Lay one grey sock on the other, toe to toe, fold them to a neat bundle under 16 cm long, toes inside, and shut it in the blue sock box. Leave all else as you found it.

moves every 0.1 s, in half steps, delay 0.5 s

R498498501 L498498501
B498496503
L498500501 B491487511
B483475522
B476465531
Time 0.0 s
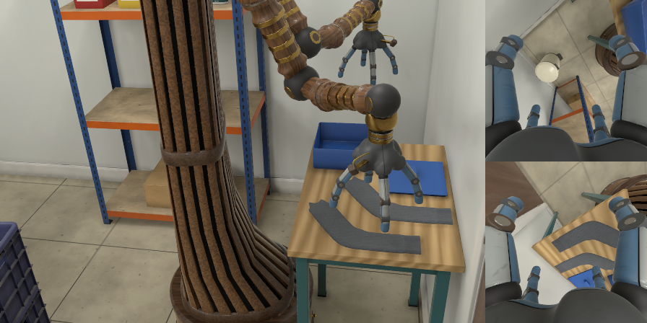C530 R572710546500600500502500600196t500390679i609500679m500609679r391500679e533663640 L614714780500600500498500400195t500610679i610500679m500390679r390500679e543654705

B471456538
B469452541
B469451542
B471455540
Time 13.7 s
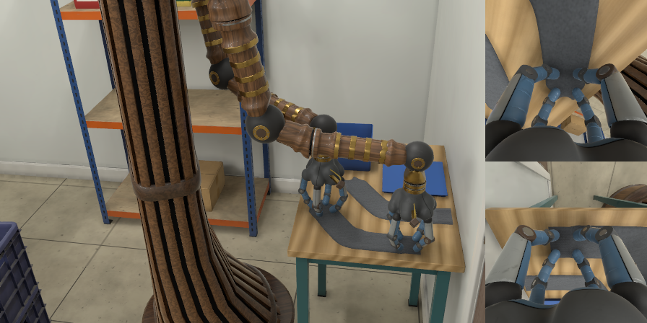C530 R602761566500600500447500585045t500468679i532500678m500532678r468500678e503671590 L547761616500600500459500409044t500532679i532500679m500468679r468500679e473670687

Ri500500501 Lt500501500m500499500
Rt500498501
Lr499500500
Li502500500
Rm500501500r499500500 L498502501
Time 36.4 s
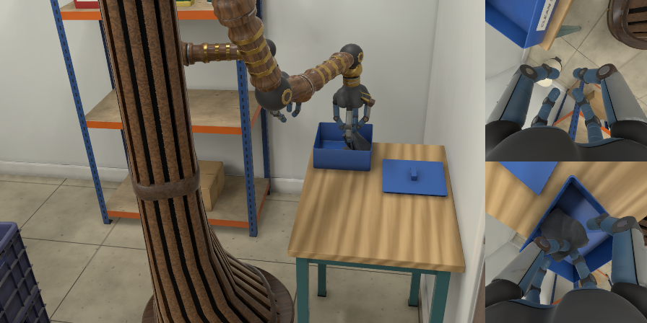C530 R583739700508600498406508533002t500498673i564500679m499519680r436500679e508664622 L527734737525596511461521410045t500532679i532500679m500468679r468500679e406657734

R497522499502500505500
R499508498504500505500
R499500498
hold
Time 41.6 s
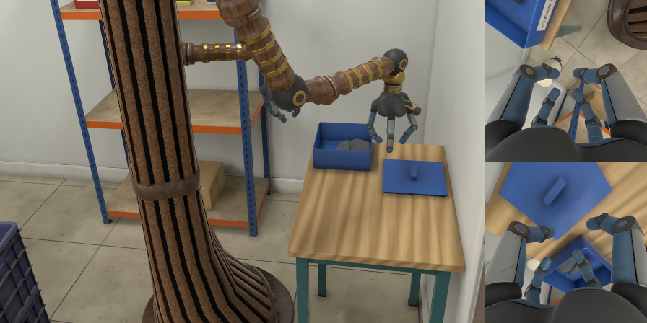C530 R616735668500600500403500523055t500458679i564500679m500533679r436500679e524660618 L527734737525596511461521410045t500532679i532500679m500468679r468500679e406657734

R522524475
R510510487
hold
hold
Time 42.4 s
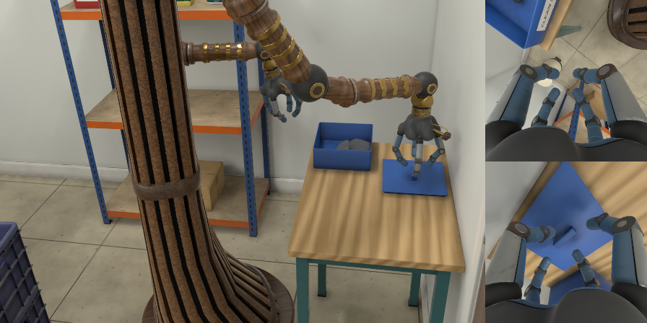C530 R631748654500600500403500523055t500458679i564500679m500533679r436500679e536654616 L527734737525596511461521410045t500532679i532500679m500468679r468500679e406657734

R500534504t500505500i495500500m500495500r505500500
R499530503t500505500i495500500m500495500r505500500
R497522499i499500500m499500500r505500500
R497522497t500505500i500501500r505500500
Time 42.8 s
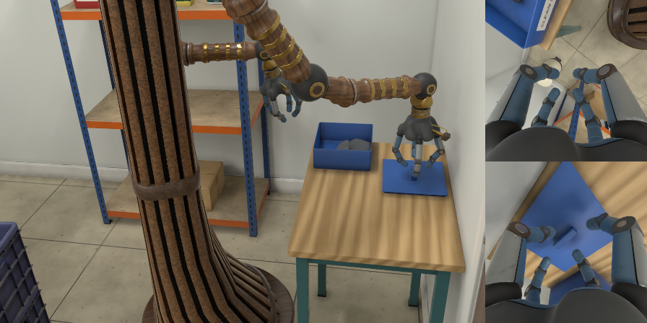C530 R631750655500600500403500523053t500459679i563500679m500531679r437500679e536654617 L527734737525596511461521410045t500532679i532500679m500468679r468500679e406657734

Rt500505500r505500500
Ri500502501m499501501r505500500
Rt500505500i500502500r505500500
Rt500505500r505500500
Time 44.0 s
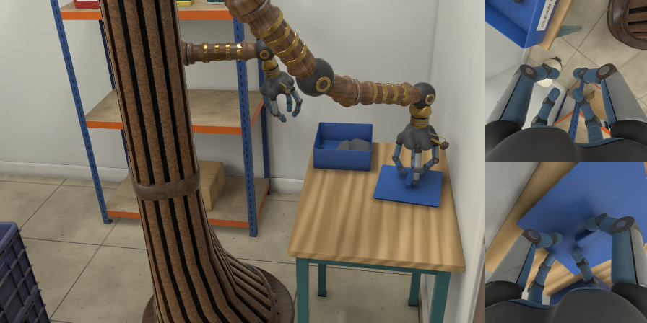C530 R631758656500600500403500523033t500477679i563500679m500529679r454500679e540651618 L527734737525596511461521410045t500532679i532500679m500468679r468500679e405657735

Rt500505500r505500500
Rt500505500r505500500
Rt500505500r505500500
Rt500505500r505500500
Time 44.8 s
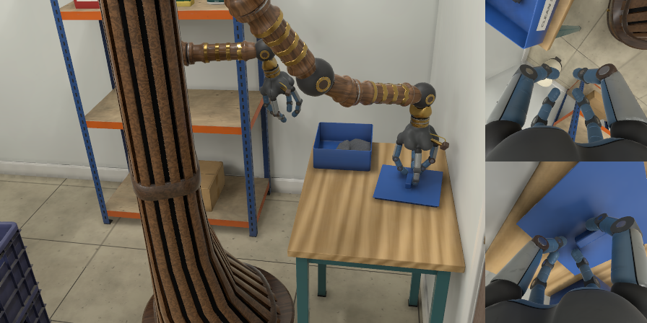C530 R631758656500600500403500523020t500490679i563500679m500529679r466500679e540651618 L527734737525596511461521410045t500532679i532500679m500468679r468500679e406657734

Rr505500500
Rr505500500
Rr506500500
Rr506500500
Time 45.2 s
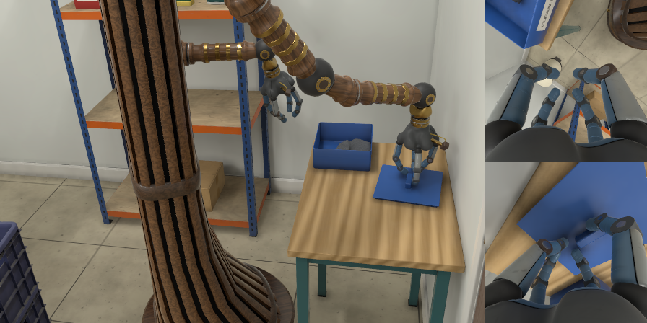C530 R631758656500600500403500523016t500494679i563500679m500529679r472500679e540651618 L527734737525596511461521410045t500532679i532500679m500468679r468500679e406657734

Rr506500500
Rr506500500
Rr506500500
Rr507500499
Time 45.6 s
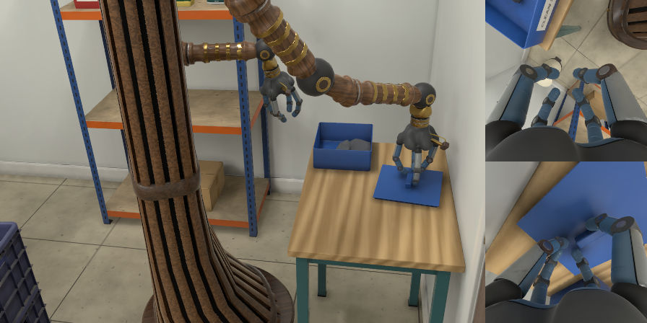C530 R631758656500600500403500523016t500494679i563500679m500529679r477500679e540651618 L527734737525596511461521410045t500532679i532500679m500468679r468500679e406657734

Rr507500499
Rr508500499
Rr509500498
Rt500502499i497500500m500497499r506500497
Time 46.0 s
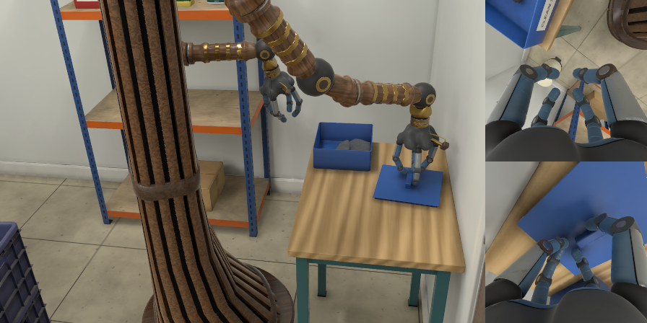C530 R631758656500600500403500523016t500494679i563500679m500529679r483500680e540651618 L527734737525596511461521410045t500532679i532500679m500468679r468500679e406657734

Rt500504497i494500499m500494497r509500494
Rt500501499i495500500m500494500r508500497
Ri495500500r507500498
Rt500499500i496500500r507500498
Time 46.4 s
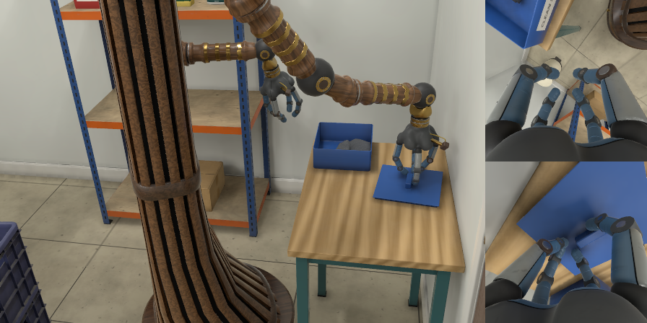C530 R631758656500600500403500523017t500493680i563500679m500529679r486500682e540651618 L527734737525596511461521410045t500532679i532500679m500468679r468500679e406657734

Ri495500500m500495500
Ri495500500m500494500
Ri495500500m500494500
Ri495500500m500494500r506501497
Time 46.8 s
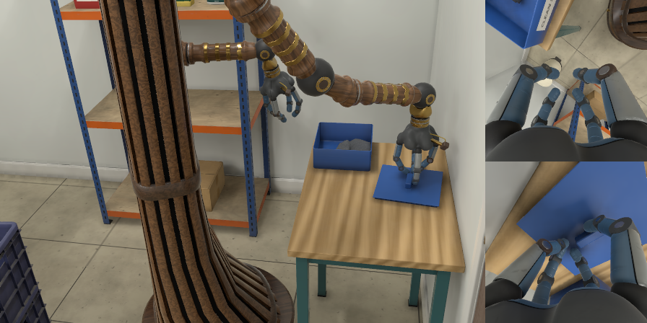C530 R631758656500600500403500523011t500494679i558500679m500525678r486500681e540651618 L527734737525596511461521410045t500532679i532500679m500468679r468500679e406657734

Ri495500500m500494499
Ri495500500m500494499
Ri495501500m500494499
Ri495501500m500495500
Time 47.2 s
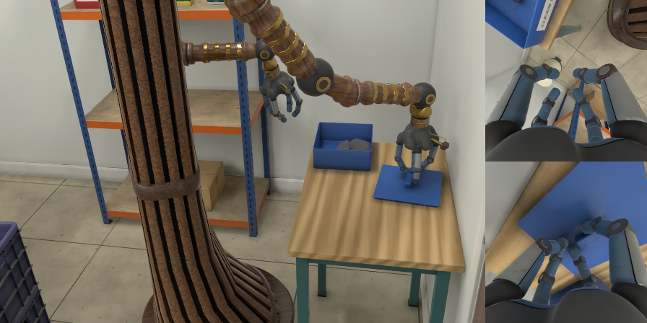C530 R631758656500600500403500523007t500493679i553500679m500519679r486500682e540651618 L527734737525596511461521410045t500532679i532500679m500468679r468500679e406657734

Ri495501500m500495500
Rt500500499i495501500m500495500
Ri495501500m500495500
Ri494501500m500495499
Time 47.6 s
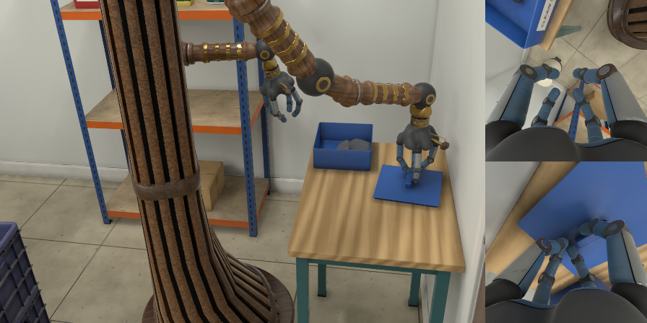C530 R631758656500600500403500523001t500493679i548499679m500513679r486500682e540651618 L527734737525596511461521410045t500532679i532500679m500468679r468500679e406657734

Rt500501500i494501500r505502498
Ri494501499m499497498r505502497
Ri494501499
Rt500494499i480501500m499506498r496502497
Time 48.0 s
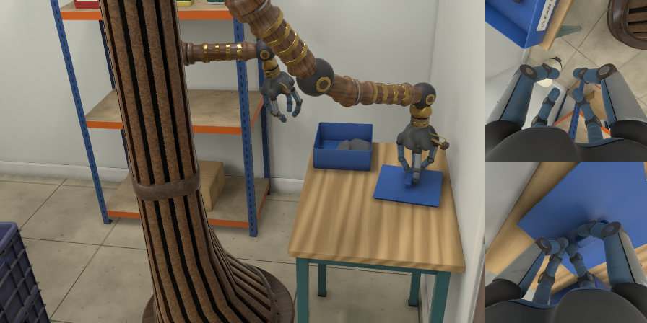C530 R631758656500600500403500523000t500492679i544499679m500510680r486500682e540651618 L527734737525596511461521410045t500532679i532500679m500468679r468500679e406657734

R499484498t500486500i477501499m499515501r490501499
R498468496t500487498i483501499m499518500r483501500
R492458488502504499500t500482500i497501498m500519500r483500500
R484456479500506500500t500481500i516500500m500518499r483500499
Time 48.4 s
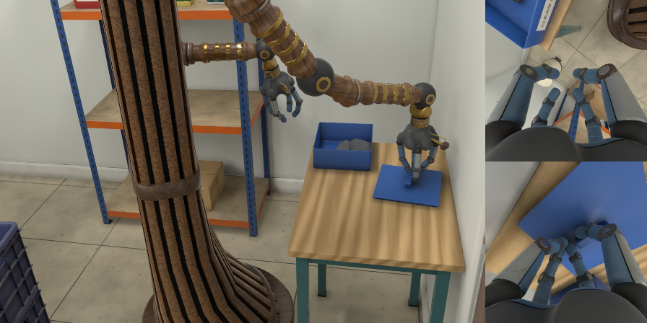C530 R631758656500600500403500523000t500492679i538499679m501509680r486500682e540651618 L527734737525596511461521410045t500532679i532500679m500468679r468500679e406657734

R477470462500510500500t500479501i524500501m500518500r483499499
R472490451500516500500t500481501i526499501m500519500r482499500
R472502451500516500500t500482500i524500500m500519500r482499500
R477502462500512500500t500487500m500514500r486500500
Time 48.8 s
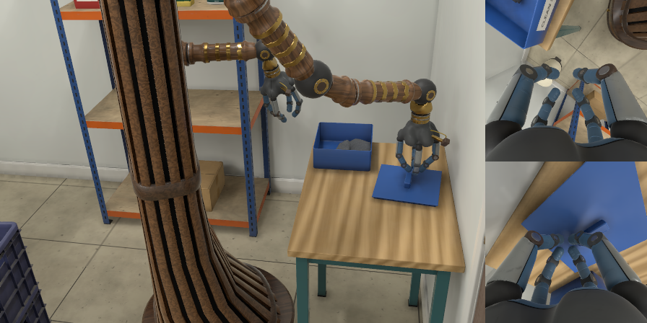C530 R631753655500600500403500523023t500480678i518500679m500522680r475501680e539652618 L527734737525596511461521410045t500532679i532500679m500468679r468500679e406657734

R486500478i510500500m500509500
R493500490499502503500t500498500r497500499
hold
R499498498
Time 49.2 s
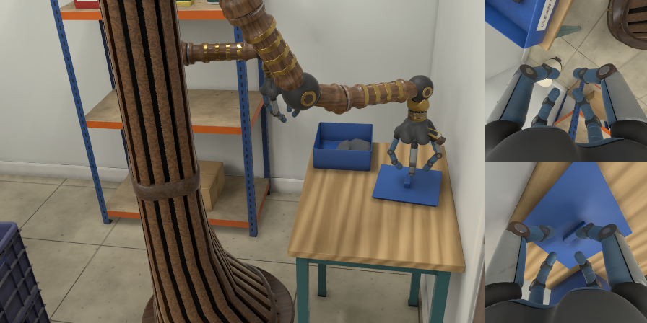C530 R625749646501600501406501533074t500452679i545500679m500546679r453501679e528660611 L527734737525596511461521410045t500532679i532500679m500468679r468500679e406657734

Rt500507500i506500500m500496500r494499500
Rt500504502m500497501
Rt500504502m500497501r493500501
Rt500504502i506500500m500497501r494500500
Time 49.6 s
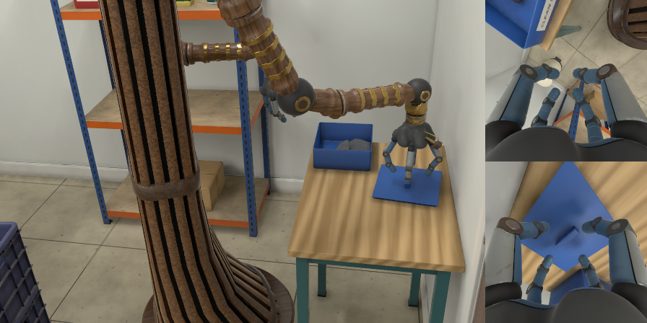C530 R624749644500600500407500536090t500445679i554500679m500554679r445501679e526661610 L527734737525596511461521410045t500532679i532500679m500468679r468500679e406657734

Rt500506501i505500500m500497501r495500500
Rt500507500m500497501
Rt500508499m500497501
Rt500509499m500496501
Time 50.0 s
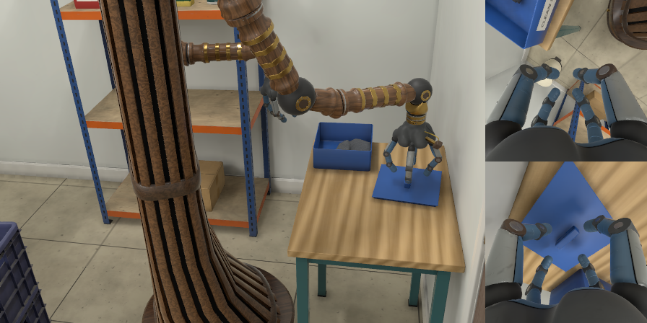C530 R624749644500600500407500536083t500450680i560500679m500552680r440500679e526661610 L527734737525596511461521410045t500532679i532500679m500468679r468500679e406657734

Rt500509499m500495500
Rt500507499m500495500
Rm500494499
Rt500502499m500494499
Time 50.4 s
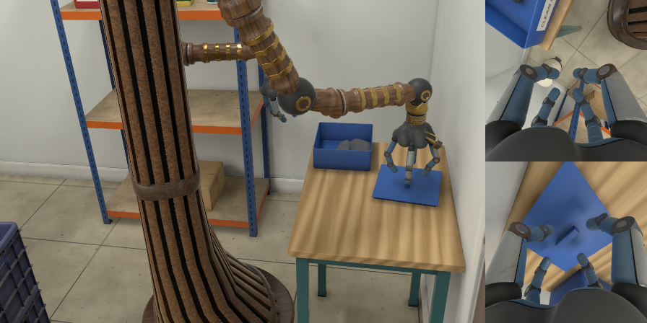C530 R624749644500600500407500536074t500456681i564500679m500549681r435500679e526661610 L527734737525596511461521410045t500532679i532500679m500468679r468500679e406657734

Rm500494499
R497500499t500503500i498500500m500493498r502500500
R497508499t500505500i495500500m500491498r505500500
R496520500t500505500m500492499
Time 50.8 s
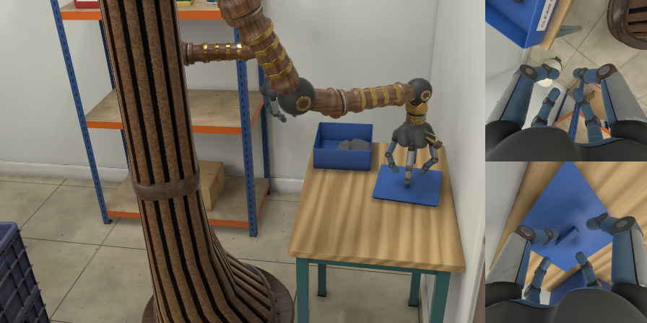C530 R624749644500600500407500536057t500467679i564500679m500543681r435500679e526661610 L527734737525596511461521410045t500532679i532500679m500468679r468500679e406657734

R496528500t500505500i495500500r505500500
R496532500t500505500i495500500m500495500r505500500
R497526499t500505500i495500500m500495500r505500500
R497520499t500505500i495500500m500495500r505500500
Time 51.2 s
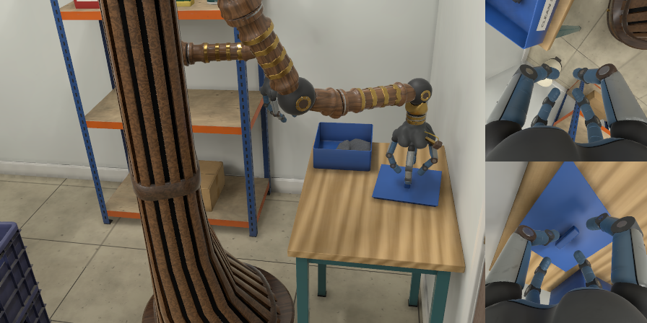C530 R624749644500600500407500536048t500469679i564500679m500537680r436500679e526661610 L527734737525596511461521410045t500532679i532500679m500468679r468500679e406657734

R497510497t500505500i495500500m500495500r505500500
Rt500505500i495500500m500494500r505500500
R499498498t500505500i495500500m500494500r505500500
Rt500505500i495500500m500494500r505500500
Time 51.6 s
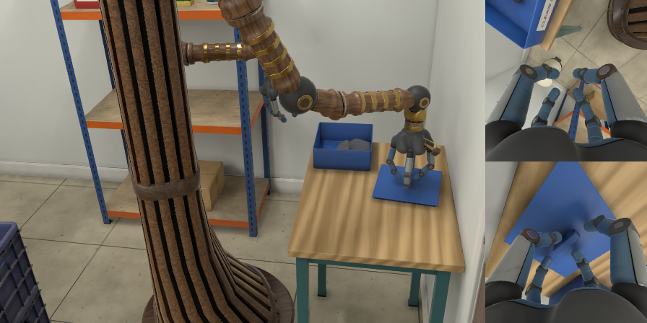C530 R623756644500600500407500536035t500475679i558500679m500529679r442500679e527661610 L527734737525596511461521410045t500532679i532500679m500468679r468500679e406657734

Rt500501500i495500500m500494500r505500500
Ri495500500m500499500r505500500
Ri495500500m500499499r505500500
Ri495500500r505500500
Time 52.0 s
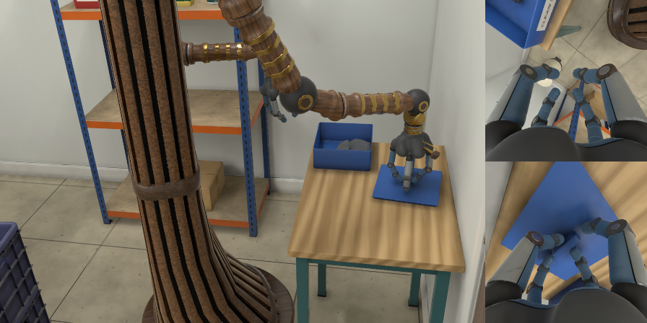C530 R623758644500600500407500536021t500482679i551500679m500522679r448500679e528660610 L527734737525596511461521410045t500532679i532500679m500468679r468500679e406657734

Ri495500500r501500500
Ri495500500
Ri495500500r499500500
Rt500503499i497500499m500496498r504500499
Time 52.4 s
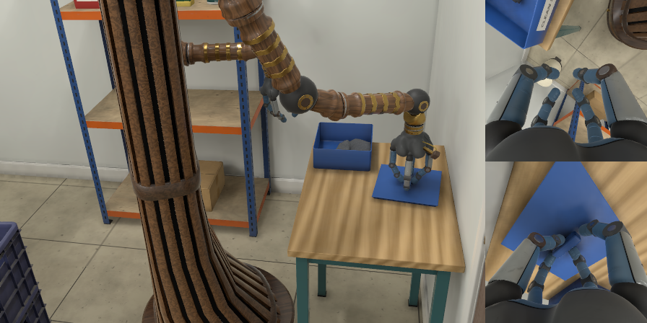C530 R623758644500600500407500536018t500483680i546500679m500520680r453500679e528660610 L527734737525596511461521410045t500532679i532500679m500468679r468500679e406657734

Rt500508496i491500496m500489494r512500496
Rt500510495i488500495m500486493r516500495
Ri488500495
hold
Ri487500495m499486493
Rt500509495
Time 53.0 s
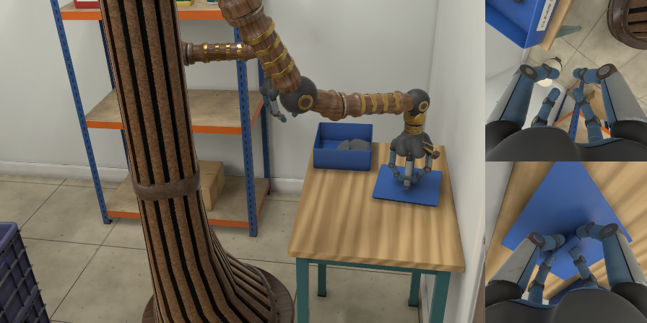C530 R623758644500600500407500536017t500483679i541500679m500520679r454500679e528660610 L527734737525596511461521410045t500532679i532500679m500468679r468500679e406657734

Rr515500495
hold
Ri486500495m499485492r516500495
hold
Rt500510495
R499496498t500510494i485500494m499484491r517500494
hold
Ri484500494
Rm499483491r518500494
Rt500511494
R499490498i483500493m499483490r519500493
R497474499
R496454502e490504507
R496432502
R496414500
R492404501
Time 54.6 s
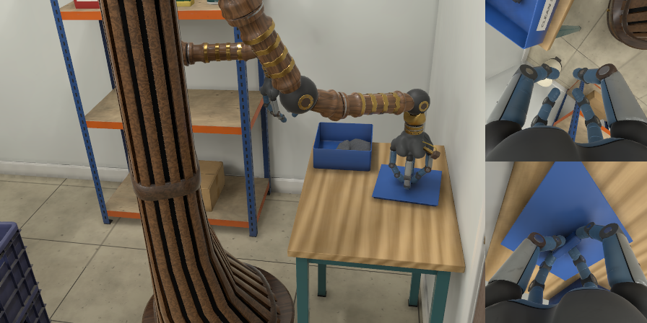C530 R623758644500600500407500536015t500485678i540500678m500519679r456500679e528660610 L527734737525596511461521410045t500532679i532500679m500468679r468500679e406657734

R475414509
R445442518
R423470534499498503500
R421490553499494503500
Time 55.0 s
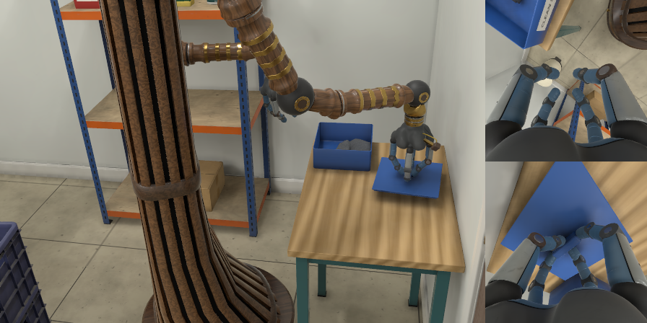C530 R623748645501600500407500536014t500485678i540500678m500519678r456500679e525662611 L527734737525596511461521410045t500532679i532500679m500468679r468500679e406657734

R430502568501490502500
R444506582501488502500
R455506586501490502500
R462504582500490500500
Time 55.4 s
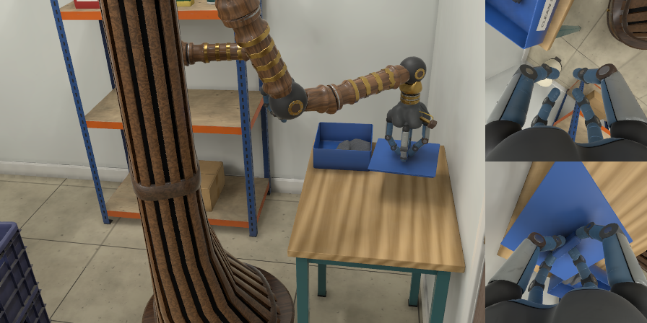C530 R615730648501600500407501536014t500485678i540500678m500519678r456500679e516666608 L527734737525596511461521410045t500532679i532500679m500468679r468500679e406657734

R467502567500490500500
R473500547501492502500
R482498528503496501500
R491498510
